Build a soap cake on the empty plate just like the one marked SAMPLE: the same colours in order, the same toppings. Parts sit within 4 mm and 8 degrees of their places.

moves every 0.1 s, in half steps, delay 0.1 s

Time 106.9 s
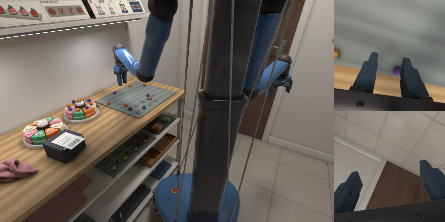C530 R673628523528593523404529499094e596595463 L427629566498600502453500412038e473586499

L579522594499504498500
L580520593499504498500
L578518589
L571518580501502497500
L559516566
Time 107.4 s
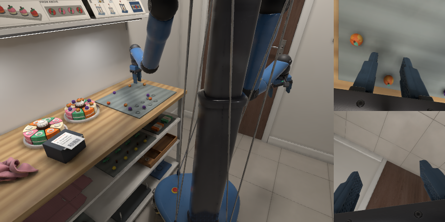C530 R673628523528593523404529499094e596595463 L449635591499600500450500413038e477579514

L542512548500502500500
L526508531500502500500
L512504514
hold
L500500500
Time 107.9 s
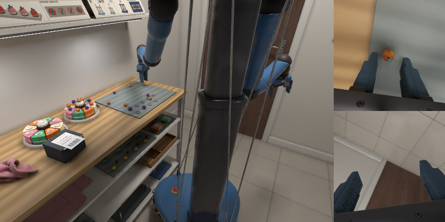C530 R673628523528593523404529499094e596595463 L458638600500600500449500414038e480572524

hold
L500502500
L500512500
L501522502
L501526502
L500526500500500500479
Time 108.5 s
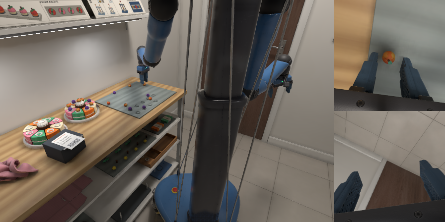C530 R673628523528593523404529499094e596595463 L458641600500600500449500414038e480572524

L500520500
L500510500
hold
L500500500
hold
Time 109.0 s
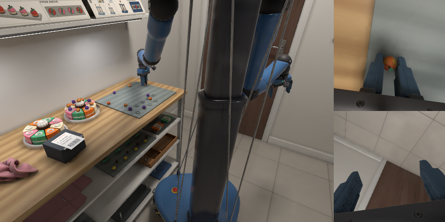C530 R673628523528593523404529499094e596595463 L458645601500600500449500414021e480571525

L500500500500500500495
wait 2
L499488498
L498476496
L491472487503500501500
L483472473504500500500
L470472448503500501500
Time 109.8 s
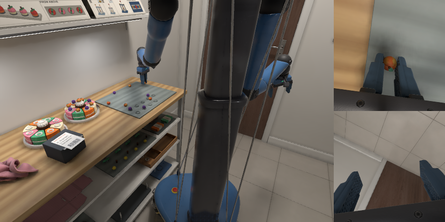C530 R673628523528593523404529499094e596595463 L457641600500600501449500414021e480573523

L457472425504500503500
L444474405504500503500
L437474393
L432474389501500502500
L432474389502500504500
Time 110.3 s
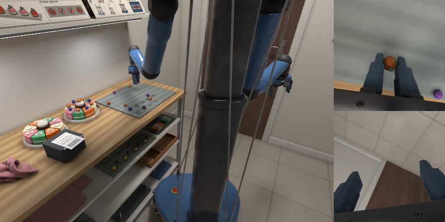C530 R673628523528593523404529499094e596595463 L444633578498600505449503414021e479585504

L432474389500500504500
L432476389500500504500
L432476389500500504500
L432478389498500505500
L432480389498500505500
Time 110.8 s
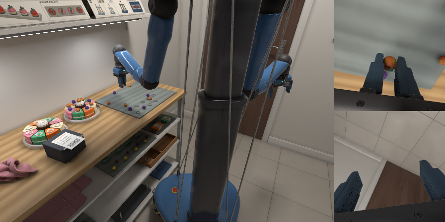C530 R673628523528593523404529499094e596595463 L426626548495600507449504414021e479592486

L432482389498500505500
L432484389497500506500
L432486389
L432488389496500505500
L431490390
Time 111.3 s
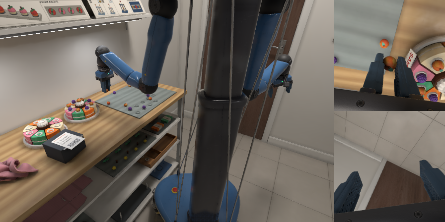C530 R673628523528593523404529499094e596595463 L408621518491599506449501414021e477593477

L431492390494498501500
L432494387
L432496387495500498500
L431496390495500498500
L431496390495500498500
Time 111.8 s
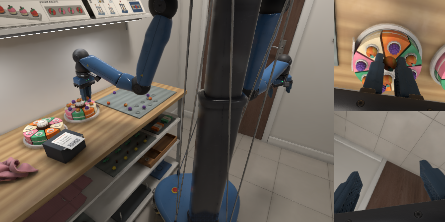C530 R673628523528593523404529499094e596595463 L389619487490599503449498414021e468591471

L432498387495500496500
L432498387495500496500
L430498388496500497500
L430500388498500496500
L433502391498500496500
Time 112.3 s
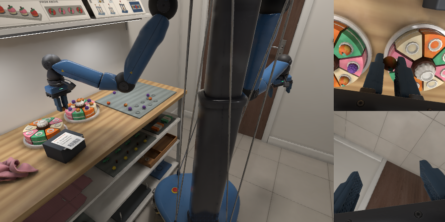C530 R673628523528593523404529499094e596595463 L371619457494600500449497414021e450583462

L441504400498500496500
L450506416500500496500
L463510440
L474514462499500498500
L487520480499500498500
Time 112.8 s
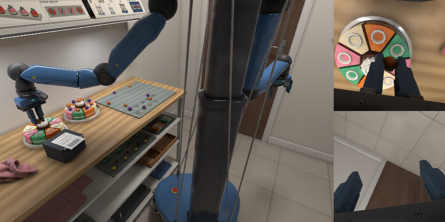C530 R673628523528593523404529499094e596595463 L356621433499600500449499414021e434569451

L495524496501500497500
L500516500
L500504500
hold
hold
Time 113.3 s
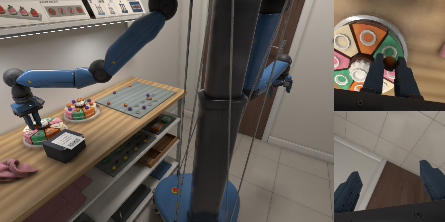C530 R673628523528593523404529499094e596595463 L354625430500600500449500414021e432566449

L502512499
L501526497
L499532498
L500530500
L500520500
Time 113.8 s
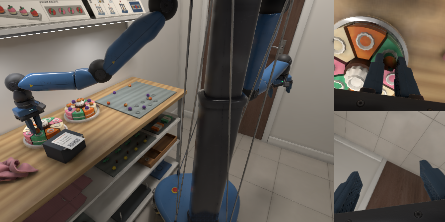C530 R673628523528593523404529499094e596595463 L354631430500600500449500414021e432566449

L500512500498500501510
L500504500498500501508
L503500501500500500500
L500500500
hold
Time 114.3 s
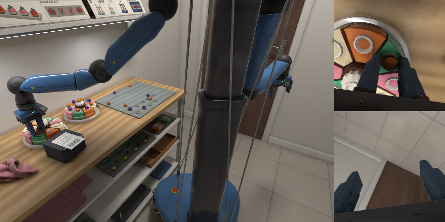C530 R673628523528593523404529499094e596595463 L355633430500600500449500414031e432566449

hold
hold
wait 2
L500484500
L500468500
L500462500501500502500
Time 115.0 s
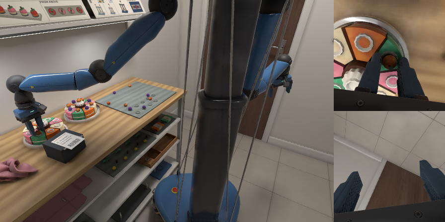C530 R673628523528593523404529499094e596595463 L354631430500600500449500414029e432566449

L502460504499500503500
L507464512499500503500
L513470527499500503509
L522476552499498503500
L529482573499496503500
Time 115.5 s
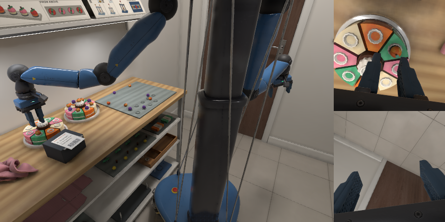C530 R673628523528593523404529499094e596595463 L356621434497600499449498414029e435570451

L536486592501496502500
L543488604502496504500
L546490609502496504500
L546492609501496502500
L543494609503496501500
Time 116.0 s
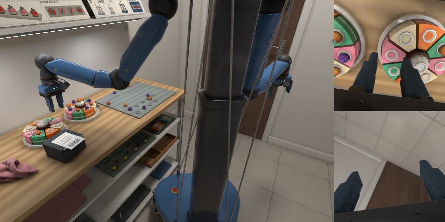C530 R673628523528593523404529499094e596595463 L367617461493600499453496412038e447581463

L543498609503496501500
L544500610503496501500
L544500610504496500500
L546502609504496500500
L545504608504496500500
